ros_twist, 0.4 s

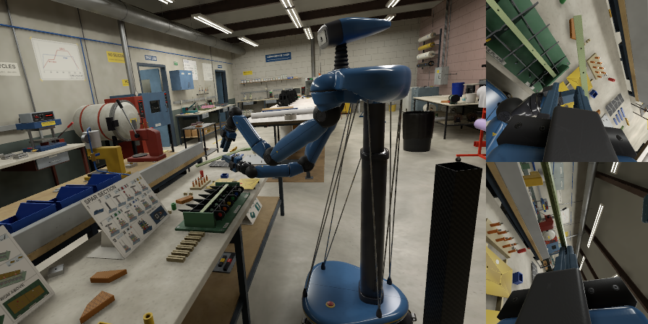R 725 -91 1023, 89 -34 30, -27 14 95, 2. L 677 6 1104, 46 -11 -88, 66 -62 42, 32. Base. Camera -33 1493 1434, 36 -90 -25, -93 -35 -9

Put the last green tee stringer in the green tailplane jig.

right_twist: {linear: {x: 0.002, y: 0.030, z: -0.003}, angular: {x: -0.05, y: -0.07, z: 0.02}}
right_gripper: {position: 0.000}
left_twist: {linear: {x: 0.022, y: -0.228, z: -0.002}, angular: {x: -0.25, y: 0.32, z: 0.47}}
left_gripper: {position: 0.032}
cmd_vel: {linear: {x: 0.000, y: 0.000}, angular: {z: 0.000}}
